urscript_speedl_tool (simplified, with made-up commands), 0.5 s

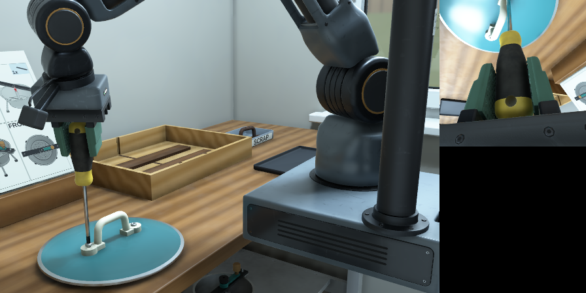R -214 167 671, -1 96 27, -100 -1 1, 32. Base. Camera 368, 0 25 97, 100 1 0

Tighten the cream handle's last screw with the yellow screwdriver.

speedl(in_tool([-0.005, 0.000, -0.018, -0.09, 0.00, -0.30]), a=5)
rq_move(196)
set_base([0.000, 0.000, 0.000])
